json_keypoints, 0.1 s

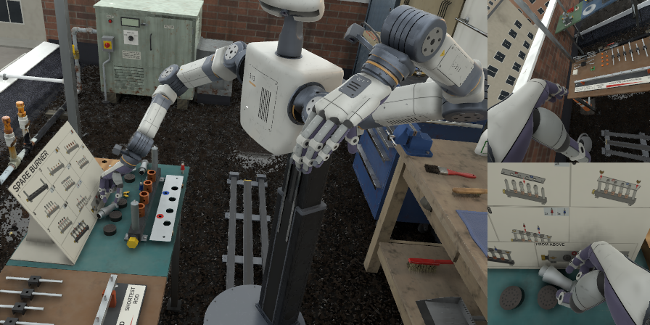R 523 -260 902, 22 51 -83, 63 -72 -27, 19, tips 15 23 124, 15 71 125, 7 43 74, -10 40 66, -21 40 59. L 348 534 1495, 0 0 -100, -100 0 0, 96, tips 15 12 123, 21 -106 124, 4 -106 125, -13 -107 122, -28 -104 102. Base. Camera 799 984 1832, -47 -72 -52, -87 49 10
{"right": {"points": [496.5, -320.9, 1001.7, 510.6, -246.1, 906.9, 535.2, -274.3, 896.2], "thumb": [14.9, 23.1, 124.1], "index": [15.1, 70.9, 125.1], "middle": [6.6, 43.3, 73.7], "ring": [-10.2, 40.4, 65.6], "little": [-21.3, 39.5, 59.3]}, "left": {"points": [348.0, 534.5, 1614.7, 290.0, 534.4, 1494.7, 406.0, 534.5, 1494.7], "thumb": [15.1, 12.0, 123.1], "index": [21.1, -105.7, 124.2], "middle": [4.0, -106.2, 125.3], "ring": [-12.6, -106.9, 121.5], "little": [-28.2, -104.4, 102.2]}, "base": [0.0, 0.0, 0.000]}

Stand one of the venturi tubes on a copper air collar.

{"right": {"points": [496.5, -320.9, 995.6, 512.1, -247.9, 900.1, 533.6, -272.5, 890.8], "thumb": [15.5, 27.5, 123.6], "index": [15.7, 66.0, 124.5], "middle": [6.5, 43.5, 73.5], "ring": [-10.3, 40.6, 65.2], "little": [-21.0, 39.6, 59.4]}, "left": {"points": [347.9, 534.4, 1614.7, 289.9, 534.4, 1494.7, 405.9, 534.4, 1494.7]}, "base": [0.1, 0.1, 0.000]}
